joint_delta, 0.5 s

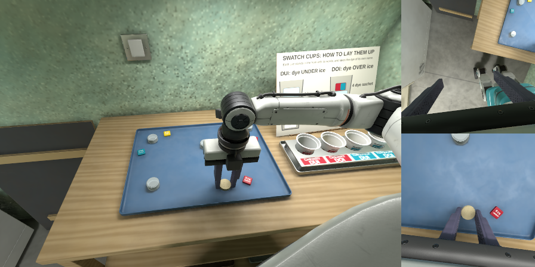R joints 69 60 -78 124 78 -90 86, 366 -239 22, 0 0 -100, -39 -92 0, 35. L joints -8 140 42 92 -36 106 -146, 342 278 426, 0 0 -100, 0 -100 0, 128. Torso joints 377. Base. Head -28 43. Camera 143 -39 491, 65 -34 -68, -47 -88 0

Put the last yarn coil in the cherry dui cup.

R551571557513588447442496 B500500500 E500500
